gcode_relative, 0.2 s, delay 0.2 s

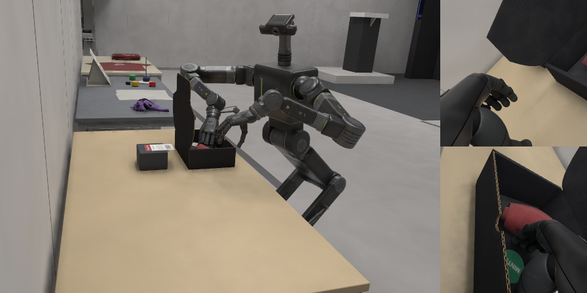R 405 4 24, 2 3 -100, 69 72 4, 78, tips 15 0 125, 21 93 126, 4 93 125, -12 94 122, -28 98 106. L 500 288 153, 18 -10 -98, -85 49 -21, 60, tips 15 -9 124, 21 -85 126, 4 -84 125, -12 -85 121, -27 -86 110. Base. Camera 1296 1472 594, -51 -80 -31, -85 52 5

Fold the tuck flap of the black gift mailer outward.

T1 G91 G1 X0.2 Y0.0 Z16.8 A0.0 B0.0 C0.0 S77.4
T2 G91 G1 X0.0 Y0.0 Z0.0 A0.0 B0.0 C0.0 S60.0
